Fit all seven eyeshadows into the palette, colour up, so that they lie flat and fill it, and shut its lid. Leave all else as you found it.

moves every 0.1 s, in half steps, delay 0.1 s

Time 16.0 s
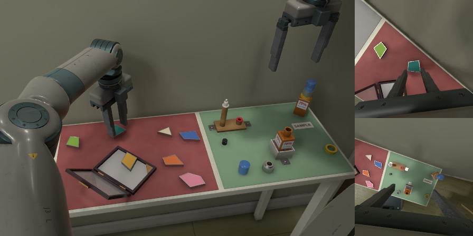C543 R582612428500600500594500535128e644569374 L457669420500600500553500585046e440591336

L500516497
L498524496
L498526496
L498520496
hold
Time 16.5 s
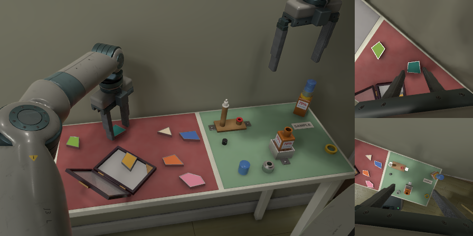C543 R582612428500600500594500535128e644569374 L457673420500600500553500585061e439593336

hold
hold
hold
L500498497500500500481
hold
hold
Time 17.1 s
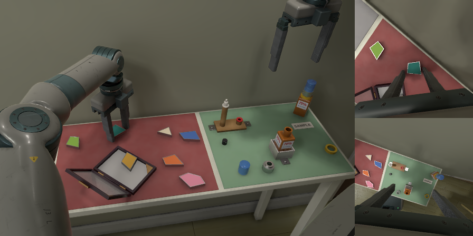C543 R582612428500600500594500535128e644569374 L457674420500600500553500585049e439594337

hold
L500490497
L500476497
L501460496501504498500
L501448493501510498500
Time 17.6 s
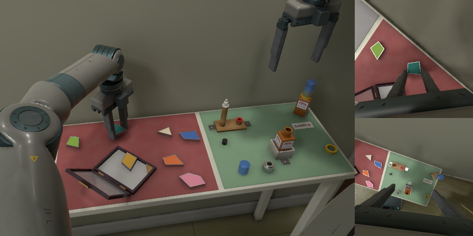C543 R582612428500600500594500535128e644569374 L457673420500600500553500585046e439593337

L499450489500528500500
L498466480500556500500e491482495
L497484472500586500500e478490489
L497494466500612500500e469494484
L498496462498628499500e466502482
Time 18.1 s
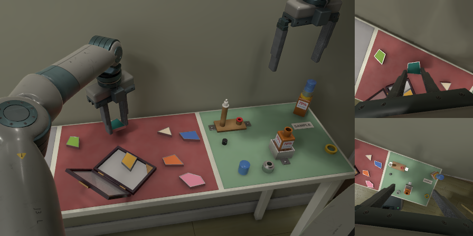C543 R582612428500600500594500535128e644569374 L457666417500600500578500563046e437589335

L499498460498636499500e467504483
L501498459498640499500e466506482
L499498457500640500500e463506479
L498498459500640500500e466510482
L498498459500640500500e467508480
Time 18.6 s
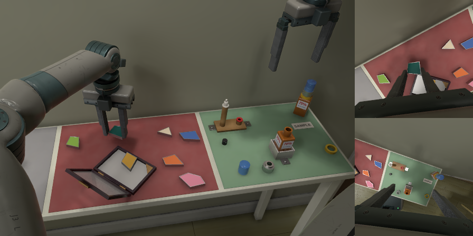C543 R582612428500600500594500535128e644569374 L457666410500600500597500475046e428588330

L499498460500640500500e469510482
L499498460500640500500e470510483
L499498460500640500500e472512484
L498498459500638500500e471510481
L500498463498628499500e476510482
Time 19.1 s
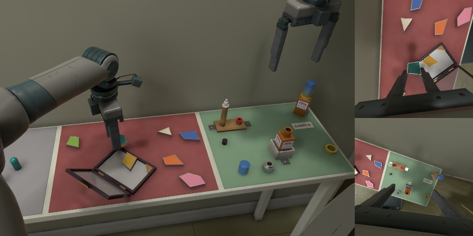C543 R582612428500600500594500535128e644569374 L457666402500600500535500406046e421589326

L499498467500612500500e477510484
L499498476500586500500e486508491
L498498483500554500500
L499500489500528500500
L499506494500512500500
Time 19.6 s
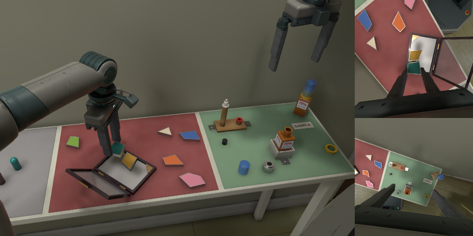C543 R582612428500600500594500535128e644569374 L457666397500600500471500404046e416590322

L498512496
L500516497
L500516497
hold
hold
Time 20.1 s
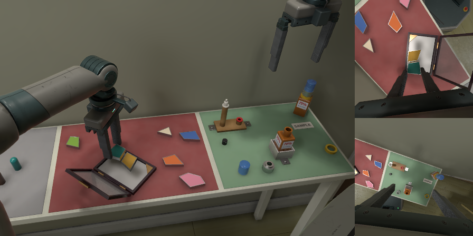C543 R582612428500600500594500535128e644569374 L457669397500600500468500405046e416591322

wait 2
L498500499
L498504499
L498510499
L500516497500502500500
L500518497
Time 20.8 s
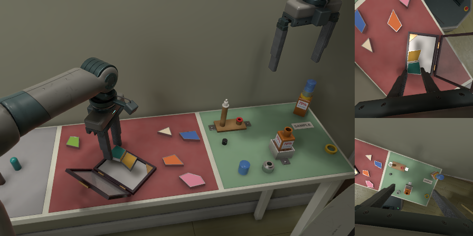C543 R582612428500600500594500535128e644569374 L457670397500600500468500405046e416592322

L501516498
L502510501
L503504503
hold
hold
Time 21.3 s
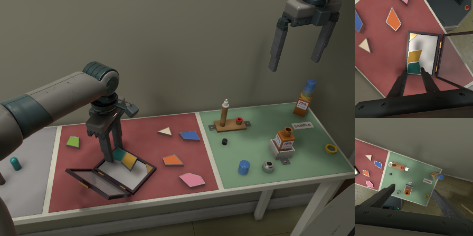C543 R582612428500600500594500535128e644569374 L457673398500600500467500406046e416594323

L498498499
hold
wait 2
L500498497500500500510
L500498497500500500505
hold
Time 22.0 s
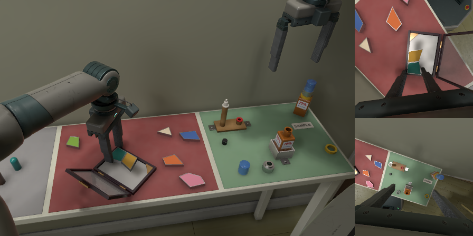C543 R582612428500600500594500535128e644569374 L457673398500600500467500406056e416594323

hold
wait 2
L500488497501500498500
L500476497
L504462495501498498500
L514458493500494500500
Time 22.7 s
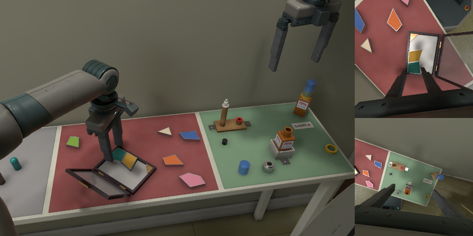C543 R582612428500600500594500535128e644569374 L457671398500600500467500406051e416594323

L538468482500488500500e512478505
L568480471500478500500e521478512
L603490458500468500500e530482520
L629496449498460499500e541482526
L644496443498456499500
